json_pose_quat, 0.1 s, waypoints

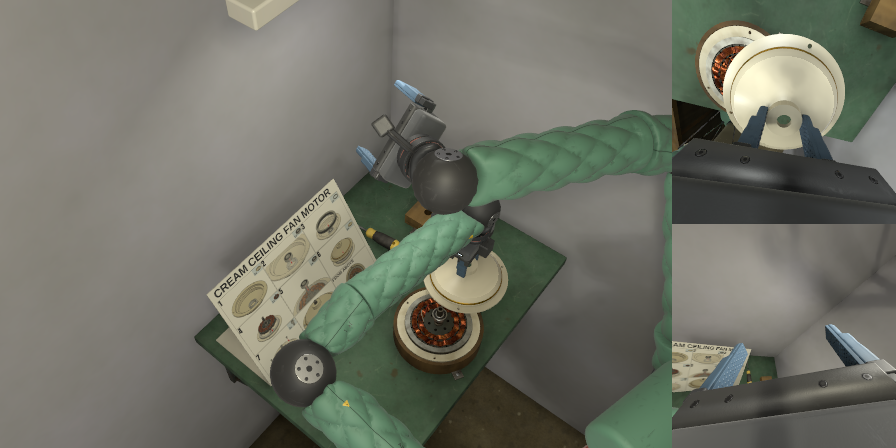R 660 38 1617, 89 -34 -31, -2 -69 72, 110. L 589 -175 1057, 0 0 -100, 16 -99 0, 45. Camera 117 604 2392, 46 -39 -80, -68 -73 -4
{"right": {"position": [0.660, 0.038, 1.617], "rotation": [0.339, 0.785, 0.195, 0.480], "gripper": 0.110}, "left": {"position": [0.589, -0.175, 1.057], "rotation": [0.001, 0.997, 0.081, 0.001], "gripper": 0.045}}

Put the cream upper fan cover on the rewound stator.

{"right": {"position": [0.660, 0.040, 1.617]}, "left": {"position": [0.581, -0.104, 1.066], "rotation": [0.001, 0.993, 0.116, 0.002], "gripper": 0.034}}
